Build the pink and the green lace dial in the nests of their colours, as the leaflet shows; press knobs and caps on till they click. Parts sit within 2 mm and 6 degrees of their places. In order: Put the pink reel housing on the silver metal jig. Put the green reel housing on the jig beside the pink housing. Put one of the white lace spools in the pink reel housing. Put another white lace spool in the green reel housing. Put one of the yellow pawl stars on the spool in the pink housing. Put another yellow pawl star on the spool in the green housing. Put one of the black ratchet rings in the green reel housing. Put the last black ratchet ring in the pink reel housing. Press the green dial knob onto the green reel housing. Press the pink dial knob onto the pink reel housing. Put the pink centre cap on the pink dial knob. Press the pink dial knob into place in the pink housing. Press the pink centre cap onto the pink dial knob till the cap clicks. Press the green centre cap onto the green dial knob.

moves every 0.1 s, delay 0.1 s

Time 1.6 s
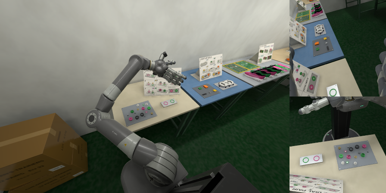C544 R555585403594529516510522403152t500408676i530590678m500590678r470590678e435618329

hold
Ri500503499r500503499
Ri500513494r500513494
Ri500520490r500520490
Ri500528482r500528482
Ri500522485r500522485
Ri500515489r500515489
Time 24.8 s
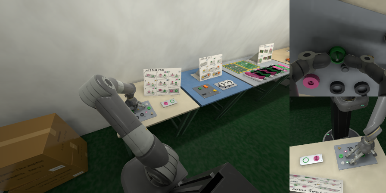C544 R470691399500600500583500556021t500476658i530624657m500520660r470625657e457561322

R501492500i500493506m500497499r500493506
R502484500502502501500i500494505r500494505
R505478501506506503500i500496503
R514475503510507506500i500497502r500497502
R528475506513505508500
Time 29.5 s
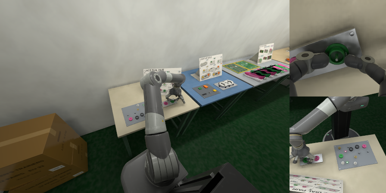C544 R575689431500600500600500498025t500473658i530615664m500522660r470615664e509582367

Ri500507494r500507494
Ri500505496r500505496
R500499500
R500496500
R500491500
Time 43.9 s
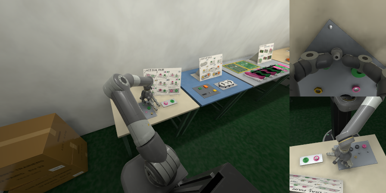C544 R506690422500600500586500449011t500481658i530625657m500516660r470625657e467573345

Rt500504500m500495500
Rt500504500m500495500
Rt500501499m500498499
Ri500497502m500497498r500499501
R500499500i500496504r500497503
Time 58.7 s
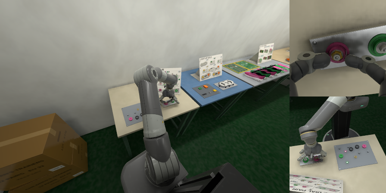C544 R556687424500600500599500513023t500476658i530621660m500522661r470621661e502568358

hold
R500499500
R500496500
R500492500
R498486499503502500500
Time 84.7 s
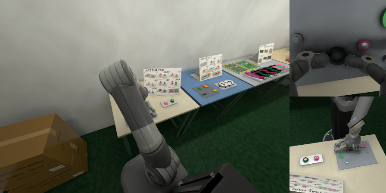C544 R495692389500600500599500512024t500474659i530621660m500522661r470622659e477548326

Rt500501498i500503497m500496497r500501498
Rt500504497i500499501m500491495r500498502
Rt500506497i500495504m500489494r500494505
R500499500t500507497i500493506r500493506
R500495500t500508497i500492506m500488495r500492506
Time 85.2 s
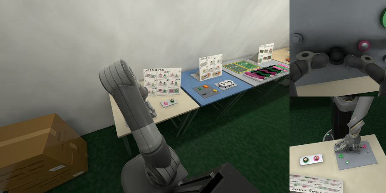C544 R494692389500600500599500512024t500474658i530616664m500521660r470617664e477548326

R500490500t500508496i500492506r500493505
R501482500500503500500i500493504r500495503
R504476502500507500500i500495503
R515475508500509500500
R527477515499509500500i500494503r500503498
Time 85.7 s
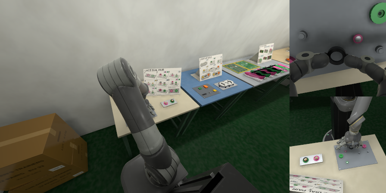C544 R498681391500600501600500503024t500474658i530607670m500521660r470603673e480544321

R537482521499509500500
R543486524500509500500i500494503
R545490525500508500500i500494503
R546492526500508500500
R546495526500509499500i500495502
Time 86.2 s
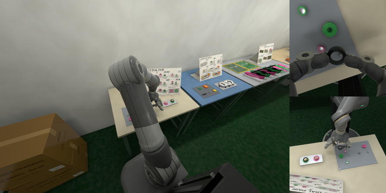C544 R518674402500600500599500488024t500474658i530599674m500521660r470604673e485546328

R546496525500509499500
R546498525500509500500
R546499525501509500500
R542501523501508500500
R537502520501508500500
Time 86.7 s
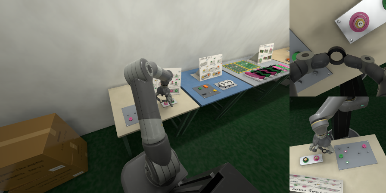C544 R546673418499600499595500469024t500474658i530595676m500521660r470604673e497556347

R530504517501509499500
R523505513501509499500
R513507507501506500500
R505508502
R501506501
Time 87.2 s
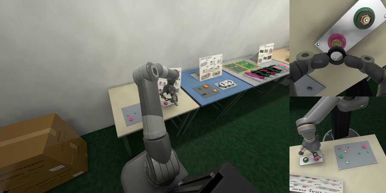C544 R557676423500600500591500458024t500474658i530595676m500521660r470604673e502563354

R499502500
hold
hold
R499505500
R499511500
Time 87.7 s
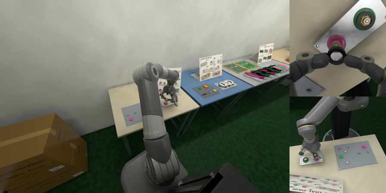C544 R556678424500600500591500458024t500474658i530595676m500521660r470604673e502564354

R499514500
R499513500
R500513499
R500512499
R500509500
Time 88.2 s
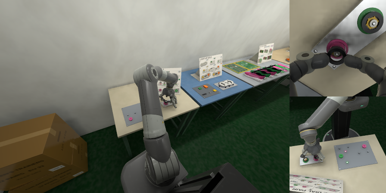C544 R556685423500600500591500458024t500474658i530595676m500521660r470604673e502567357

R500506500
R500504500
R500503500
R500502500
hold
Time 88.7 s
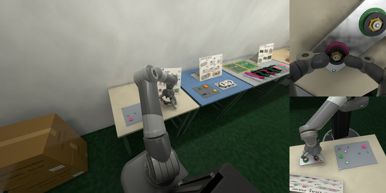C544 R556687424500600500591500458024t500474658i530595676m500521660r470604673e502568358

hold
Rt500506497i500499500m500491496r500503498
Rt500502499i500499500m500497499r500501499
Rt500499500i500501500m500501500r500501500
Rt500498500i500501500m500502500
Rt500496500m500504500r500502499
Rt500494500i500508496m500508500r500507496
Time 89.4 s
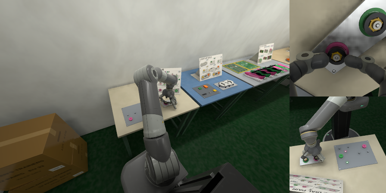C544 R556687424500600500591500458027t500472658i530596676m500522660r470604673e502568358

Rt500496500i500517491r500513491
Rt500498500i500520488m500504500r500509494
Ri500516489r500513490
Ri500513490
Ri500509492r500509492
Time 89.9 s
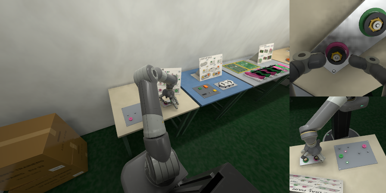C544 R556687424500600500591500458036t500469658i530616664m500528660r470617664e502568358

R500499500i500506495
R500498500i500503497r500504496
R500494500r500505496
R500490499i500501499
R498484498504499498500
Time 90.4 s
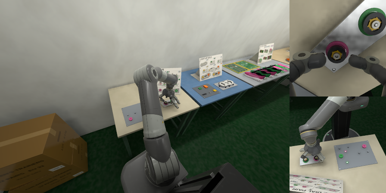C544 R556686423500600500591500458036t500469658i530624657m500528660r470622659e502567357

R494478498509497496500r500501499
R485474494513497494500
R476476490515498493500
R465481487516499493500e473467453
R458486485516498493500
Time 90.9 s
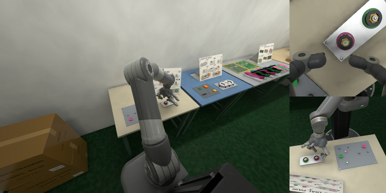C544 R546673420510596525593501462036t500469658i530624657m500528660r470625657e492549337

R454493483515498493500
R454499483512498495500
R455504485501498500500
R458508487489498504500
R464514491483498505500
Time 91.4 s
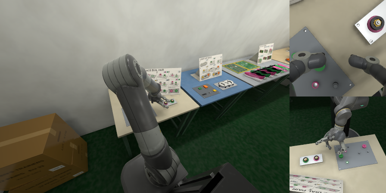C544 R521672412512593535594501466036t500469658i530624657m500528660r470625657e480543320

R472518493482498506500
R483520497482498506500
R492520500483498506500
R497517501486499505500
R501511501490499504500
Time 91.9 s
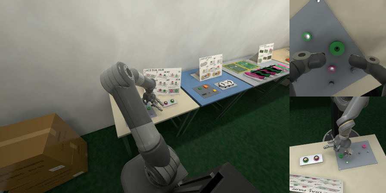C544 R511682409503600507595500469036t500469658i530624657m500528660r470625657e475553331

R501505500494499502500
R501501500498500501500
hold
hold
R501506500
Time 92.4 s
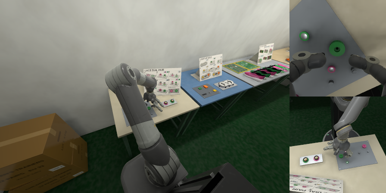C544 R512684409500600500595500469036t500469658i530624657m500528660r470625657e477557337

R501512499
R500514499
R500513500
R501510500
R500506500
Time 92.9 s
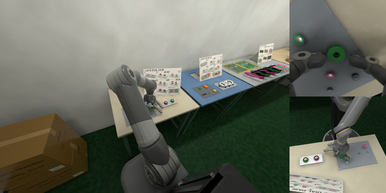C544 R512691409500600500595500469036t500469658i530624657m500528660r470625657e477560340

R500503500
hold
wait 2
Rt500505500m500495500
hold
Rt500505500m500495500
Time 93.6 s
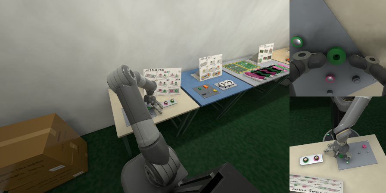C544 R512691409500600500595500469033t500470658i530624657m500526660r470625657e476560340

Rt500504500m500495500
Rm500495500
Rt500503500m500495500
Rt500499499m500498499
Rt500502498i500497503m500494497r500497503
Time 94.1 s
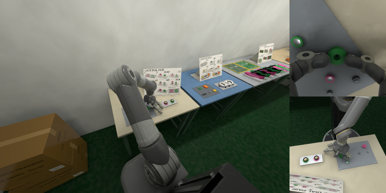C544 R512691409500600500595500469023t500474659i530624657m500521661r470625657e476560340

Rt500505496i500494505m500490494r500493506
Rt500506496i500493506m500489494r500493506
R500497500t500508496i500492506m500488494r500492506
R500492500i500492506r500492506
R501486500t500508497i500492506r500492506
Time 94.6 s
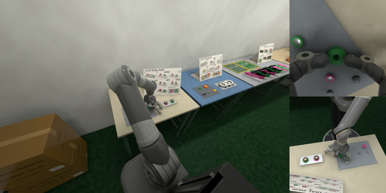C544 R512690409500600500595500469023t500474658i530616664m500520660r470616664e477559340

R502479500i500492505r500492505
R509476503500501500500i500492505r500492505
R521477508i500492505r500493504
R533481512i500492505r500492504
R542484515i500492504r500493504
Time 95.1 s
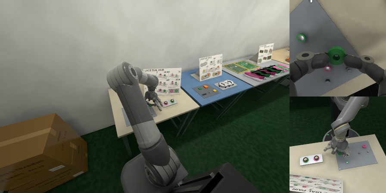C544 R519679411500600501595500468023t500474658i530605671m500520660r470605672e482555339

R546488516499501500500t500508496i500493504r500494503
R547492516i500494503r500495502
R548494517
R548495517501501500500m500488495r500497501
R548497516
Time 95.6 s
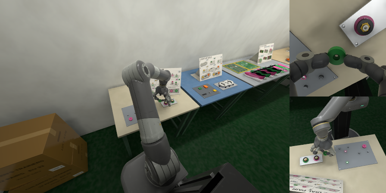C544 R545673420500600499594500467023t500474658i530596676m500520660r470596676e496560349

R547499516
R544501516
R540501514500501500500
R534502512
R526505509
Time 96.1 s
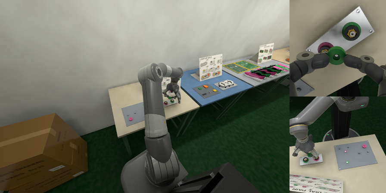C544 R567673428500600499594500466023t500474658i530595676m500520660r470595676e509567358

R517507506
R507508503
R501507500
hold
hold
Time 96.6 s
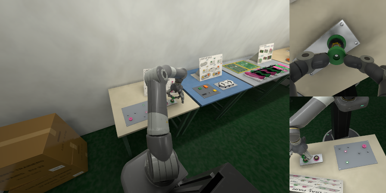C544 R575677431500600499594500466023t500474658i530595676m500520660r470595676e515572362

hold
R499505501
R499511501
R500514500
R500513500501501500500
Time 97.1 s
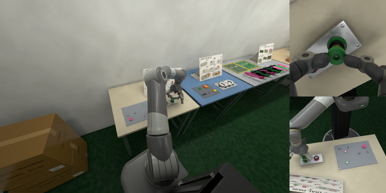C544 R575680431500600500594500466023t500474658i530595676m500520660r470595676e515573362

R500510500
R500507499500500500500
R501507499
R500507500
R500507500
